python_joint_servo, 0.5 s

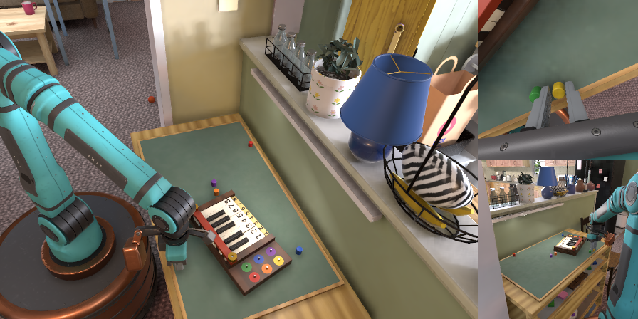R joints 10 -6 124 0 61 145, 545 -89 29, 0 0 -100, 41 -91 0, 22. Camera 805 -502 863, -19 70 -68, 95 31 5
arm.servo_j([0.181, -0.097, 2.172, -0.002, 1.063, 2.535])
arm.gripper.move(0.022)

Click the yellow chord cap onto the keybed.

arm.servo_j([0.181, -0.094, 2.177, -0.001, 1.057, 2.534])
arm.gripper.move(0.000)
